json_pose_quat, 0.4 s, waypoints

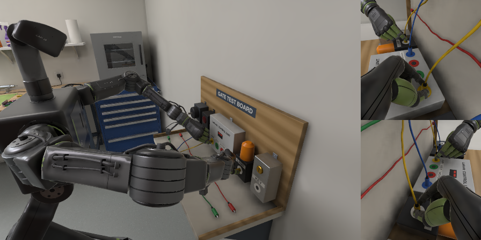R 634 -167 72, 76 2 -64, -3 100 -1, 1, tips 15 36 124, 16 58 126, 7 45 62, -10 43 56, -22 42 51. L 636 74 72, 78 -6 -63, 8 100 1, 2, tips 16 -36 124, 16 -59 126, 6 -46 62, -10 -43 56, -22 -42 51. Base. Camera 250 -684 585, 28 86 -42, 94 -33 -4
{"right": {"position": [0.634, -0.167, 0.072], "rotation": [0.422, -0.016, 0.906, 0.005], "gripper": 0.001, "thumb": [0.015, 0.036, 0.124], "index": [0.016, 0.058, 0.126], "middle": [0.007, 0.045, 0.062], "ring": [-0.010, 0.043, 0.056], "little": [-0.022, 0.042, 0.051]}, "left": {"position": [0.636, 0.074, 0.072], "rotation": [0.432, 0.038, 0.901, -0.014], "gripper": 0.002, "thumb": [0.016, -0.036, 0.124], "index": [0.016, -0.059, 0.126], "middle": [0.006, -0.046, 0.062], "ring": [-0.010, -0.043, 0.056], "little": [-0.022, -0.042, 0.051]}, "base": [0.000, 0.000, 0.000]}

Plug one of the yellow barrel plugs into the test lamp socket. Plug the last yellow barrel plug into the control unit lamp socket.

{"right": {"position": [0.633, -0.167, 0.072], "gripper": 0.000, "thumb": [0.016, 0.050, 0.119], "index": [0.018, 0.044, 0.121], "ring": [-0.010, 0.044, 0.056], "little": [-0.021, 0.041, 0.052]}, "left": {"position": [0.634, 0.074, 0.072], "rotation": [0.431, 0.039, 0.901, -0.015], "gripper": 0.000, "thumb": [0.017, -0.047, 0.120], "index": [0.018, -0.048, 0.122], "middle": [0.006, -0.045, 0.063], "ring": [-0.011, -0.042, 0.056]}}
